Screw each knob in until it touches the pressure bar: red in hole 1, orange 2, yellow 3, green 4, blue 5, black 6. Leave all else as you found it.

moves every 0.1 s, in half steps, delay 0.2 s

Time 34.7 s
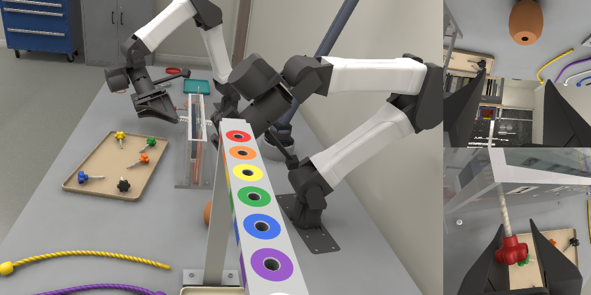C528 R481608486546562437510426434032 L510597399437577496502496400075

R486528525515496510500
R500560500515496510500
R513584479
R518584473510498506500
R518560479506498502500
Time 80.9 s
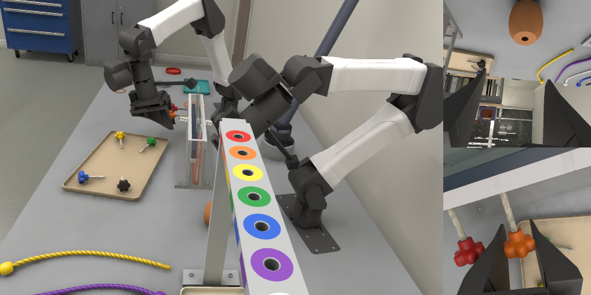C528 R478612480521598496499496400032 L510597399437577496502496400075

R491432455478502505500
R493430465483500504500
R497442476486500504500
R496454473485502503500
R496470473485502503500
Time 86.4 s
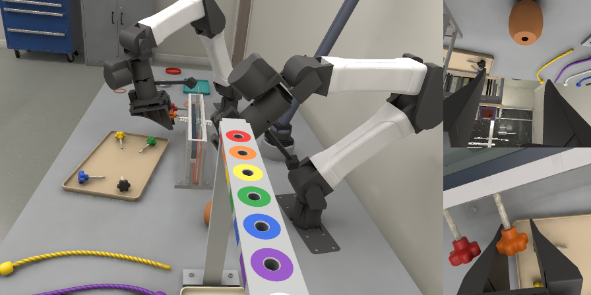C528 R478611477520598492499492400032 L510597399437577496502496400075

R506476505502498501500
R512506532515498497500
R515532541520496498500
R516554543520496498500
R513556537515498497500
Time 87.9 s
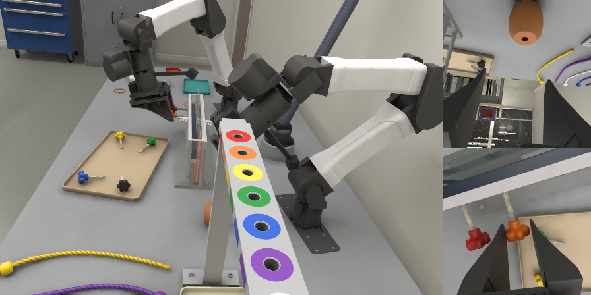C528 R478604478521598494499494400032 L510597399437577496502496400075

hold
R500496503499500502500
R505516531513498498500
R511542543518496497500
R515562547520496496500
R514560536517498496500
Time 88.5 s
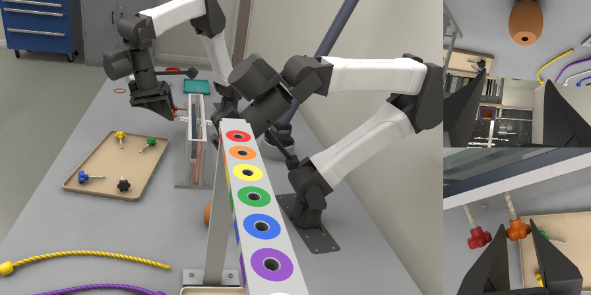C528 R478605479521598496499496400032 L510597399437577496502496400075

R512540520510498498500
R500510494497500500500
R489484470486502504500
R491456458480502504500
R490434460479502503500
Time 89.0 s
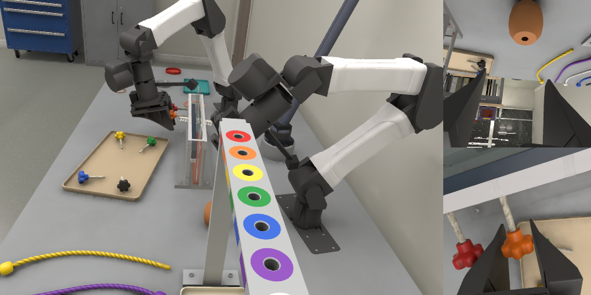C528 R478612479520598494499495400032 L510597399437577496502496400075

R493432468482500503500
R497444479489500501500
R505476507503500500500
R511508530514498496500
R512536542518498497500
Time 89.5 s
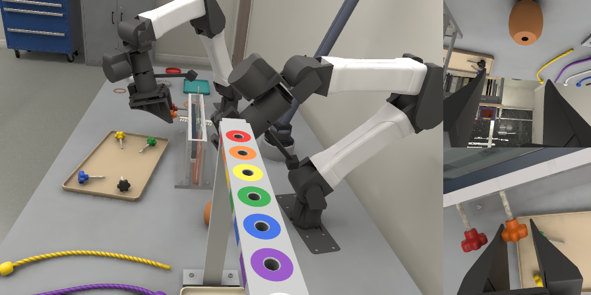C528 R478606478520598493499493400032 L510597399437577496502496400075

R516556546521496497500
R516556537518496497500
R509538521510498498500
R501510496499500502500
R493484471486502504500
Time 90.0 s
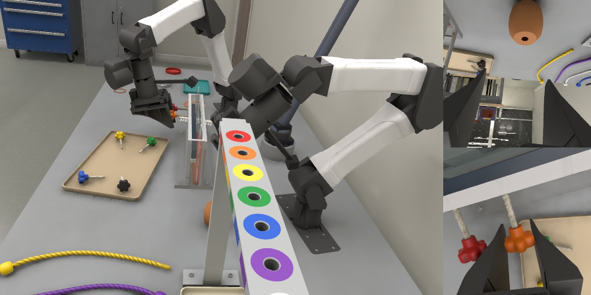C528 R478611480521598496500496400032 L510597399437577496502496400075

R493456459480502504500
R494432458479502503500
R496428468482500503500
R500442482489500501500
R506472505501500498500
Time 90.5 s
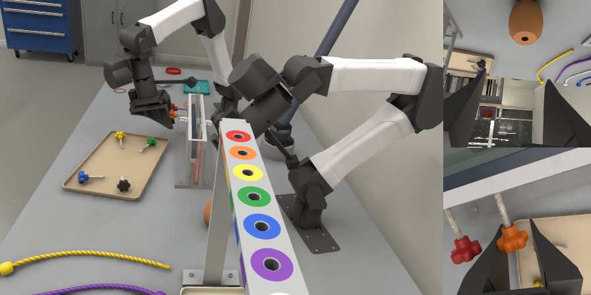C528 R478610477520598492499492400032 L510597399437577496502496400075

R512502532514498499500
R513532540520498498500
R514552549521498497500
R514550536515498497500
R512538520511498499500
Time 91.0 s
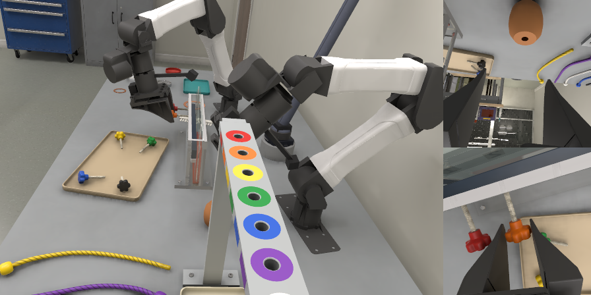C528 R478607480521598496499497400032 L510597399437577496502496400075

R503508497499500502500
R493482471486500504500
R493456459480502504500
R494432458478502505500
R495432469483500504500
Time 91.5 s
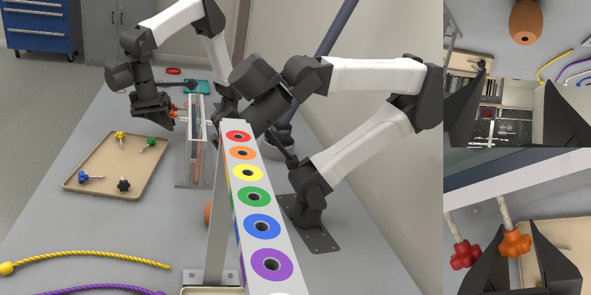C528 R478612478521598493499493400032 L510597399437577496502496400075

R498440480487500502500
R505468507500500500500
R514504533515498497500
R516532543520496498500
R515552544520496498500
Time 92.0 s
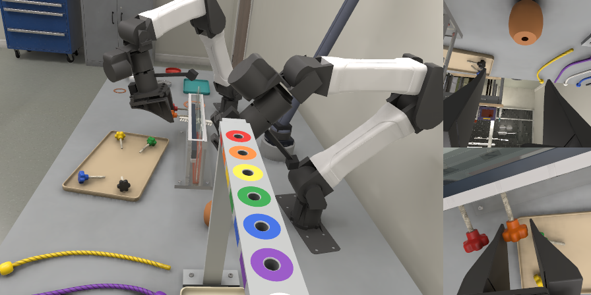C528 R478605479522597495499495400032 L510597399437577496502496400075

R513552537515498497500
R507536522510498498500
R501508496497500503500
R491484471485502505500
R490456460480502504500
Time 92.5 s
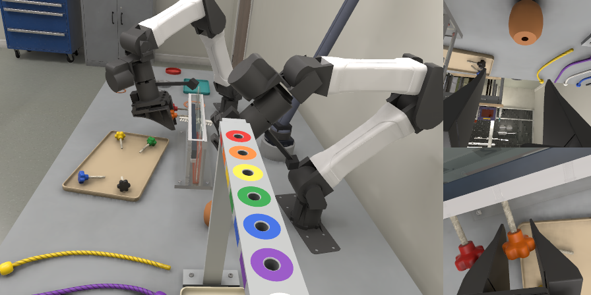C528 R479612480522598496499496400032 L510597399437577496502496400075

R491432458479500503500
R493426465482500503500
R495438475486502501500
R498452475
hold
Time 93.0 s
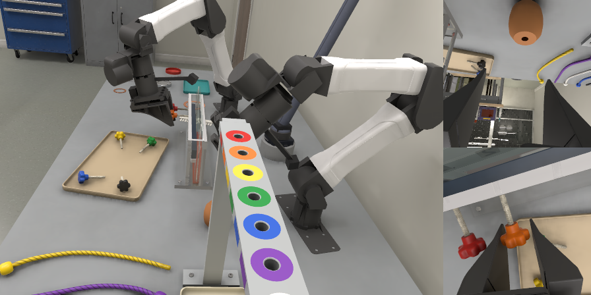C528 R478607478520598494500494400032 L510597399437577496502496400075

hold
hold
R506492502500502497500
R512512529514500496500
R516536540520500496500
R516560546522500495500
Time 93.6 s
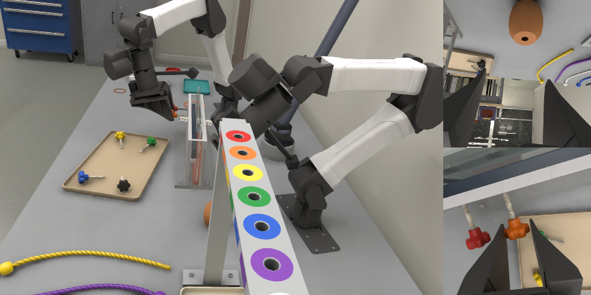C528 R478604479521598495500494400032 L510597399437577496502496400075

R514558536518498497500
R506542521511498499500
R497514495499500502500
R489488470486502504500
R487460460480502504500
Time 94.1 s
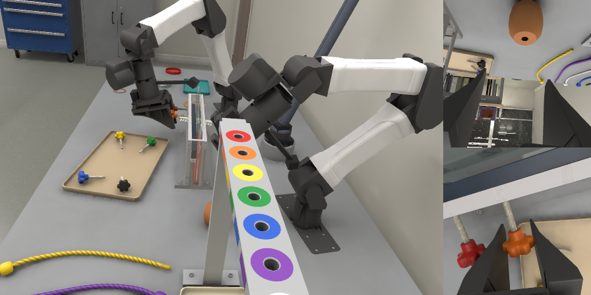C528 R479612480521598496500496400032 L510597399437577496502496400075

R488438458479502503500
R490432465482502503500
R494440474486502501500
R498456475
hold
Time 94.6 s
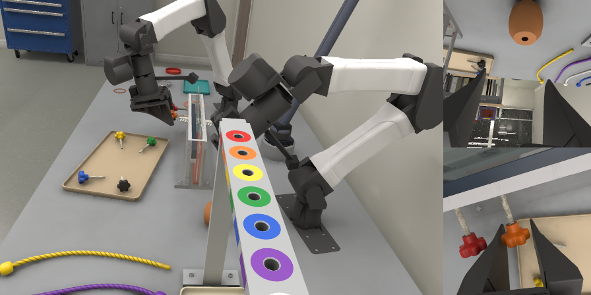C528 R478608478520598493500493400032 L510597399437577496502496400075

hold
R495466478489504501503
R496458483492504501506
R493454489493506499500
R497460500498512496500
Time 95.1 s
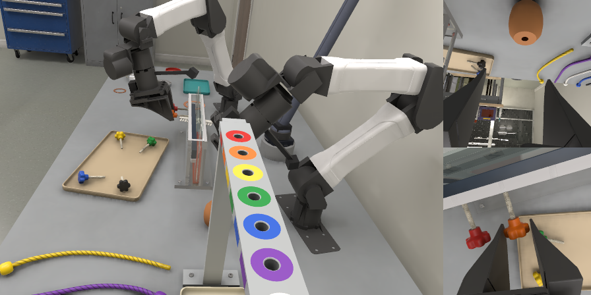C528 R478603478520598494500494400034 L510597399437577496502496400075

R495468503495524493500
R492478501491534492500
R487484500488538492500
R489486501488540492500
R489488501488540492500
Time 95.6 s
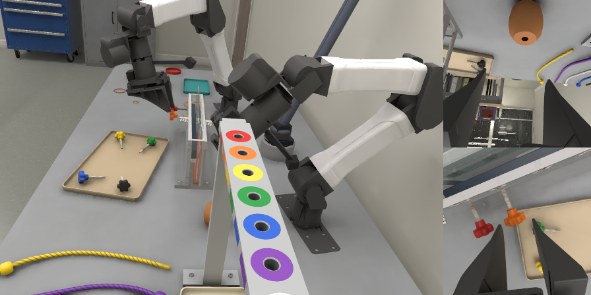C528 R476597478521597490488492401038 L510597399437577496502496400075

R489490501488540490500
R486490501488540490500
R485490503488540490500
R480492502488540492500
R474498499490540494500
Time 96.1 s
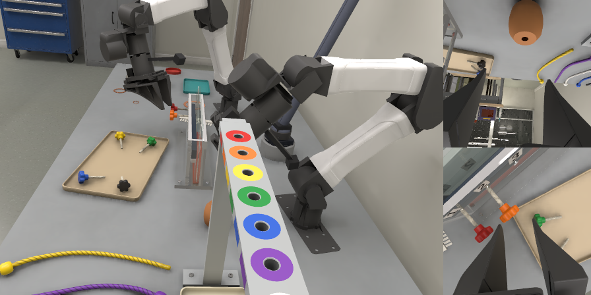C528 R472596479522595476457487410038 L510597399437577496502496400075

R461512493494542498500
R447526489500542500503
R438536487505542504500
R429546487508542506500
R427558493509542505500
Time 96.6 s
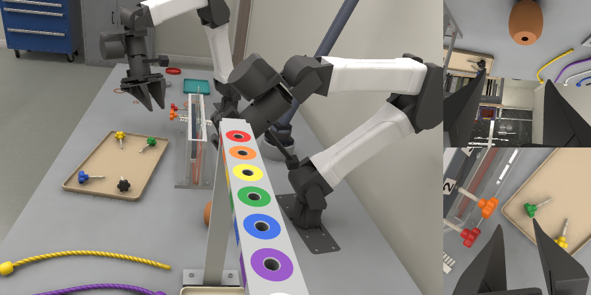C528 R465598478516593466431485429041 L510597399437577496502496400075

R424564496509542502500
R428562499509542502500
R434554497507540504500
R448542500505532504500
R463532503503522503500
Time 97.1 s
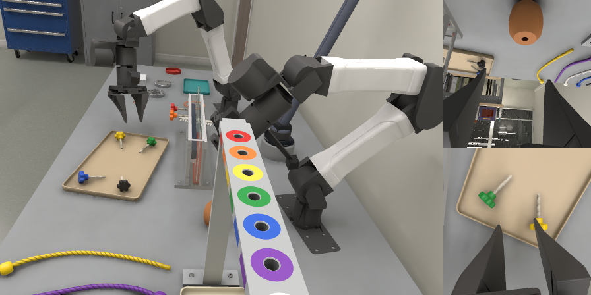C528 R448608475500594467413484454041 L510597399437577496502496400075

R479524506503514500500
hold
hold
hold
R496524507
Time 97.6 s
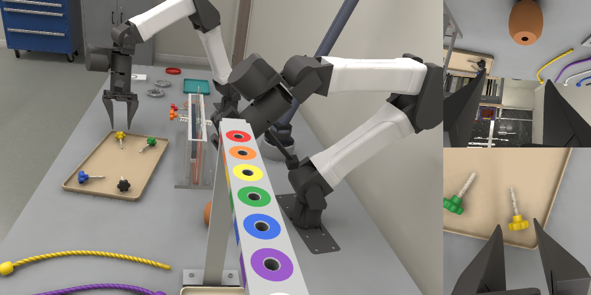C528 R440612474492594468407481468041 L510597399437577496502496400075

R494532508503500500500
R494540510503498500500
R494544510
R498546512503498497500
R502542510
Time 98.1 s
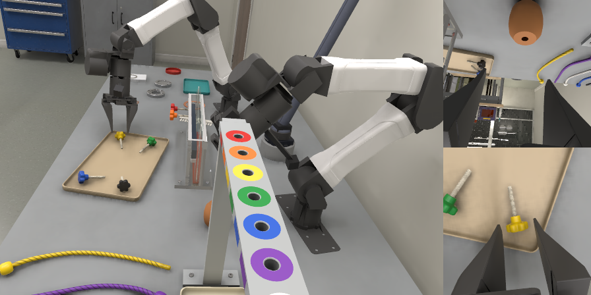C528 R440616475492595468407481467041 L510597399437577496502496400075

R505536510
R506528508
hold
hold
R503516505501500496460
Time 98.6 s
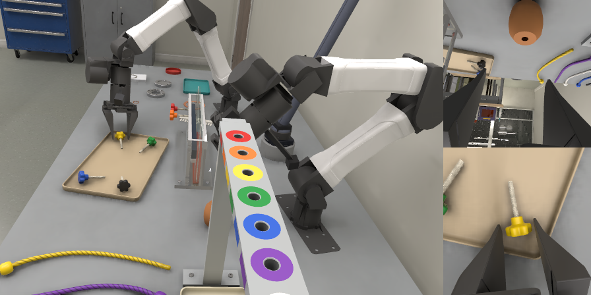C528 R440621476492595469407482467041 L510597399437577496502496400075

hold
hold
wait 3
R502504504
R500492503501498498500
R502470501
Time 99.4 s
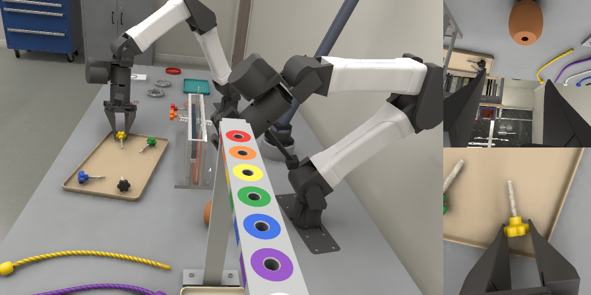C528 R440621476493595469407482467029 L510597399437577496502496400075

R500448497499494502500
R505444491495486503500
R514448486490476505500
R524458484489468504500
R531466482486462504500
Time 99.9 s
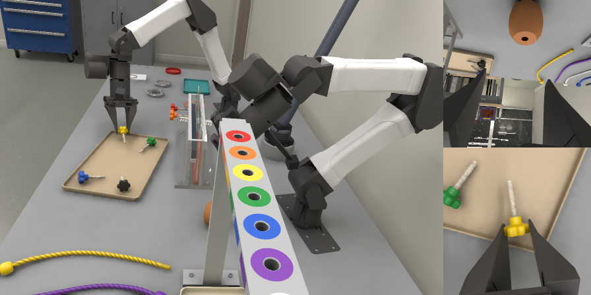C528 R442616476496595469409484462029 L510597399437577496502496400075

R535470480486460504500
R537472479486458504500
R534474479486458504500
R534478482485458503500
R534486484485460503500
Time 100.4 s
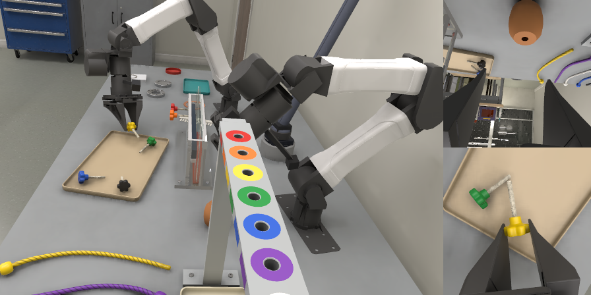C528 R449612473505592462424479438029 L510597399437577496502496400075

R536492486484460500500
R534492487484460500500
R534492487484460500500
R532490488483460501500
R532488488483460501500
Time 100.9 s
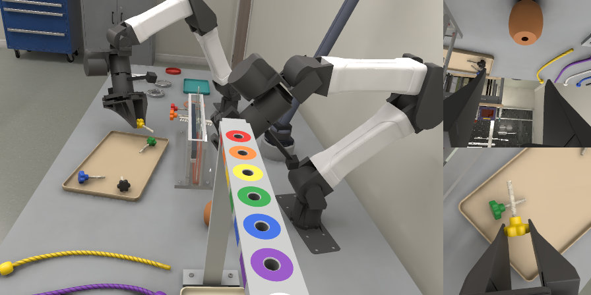C528 R456609471516588455448468421029 L510597399437577496502496400075

R530488489482462503500
R530488489480462504500
R529488491479462503500
R528488492479464503500
R528490492477464502500
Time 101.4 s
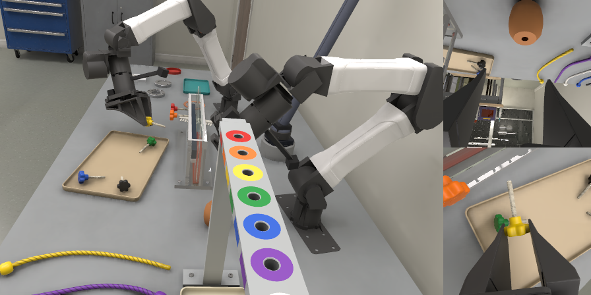C528 R463606469527582450474456414029 L510597399437577496502496400075

R528490492476464503500
R526490491475464505500
R525488492475466505500
R525490492478470505500
R528492492479474503500
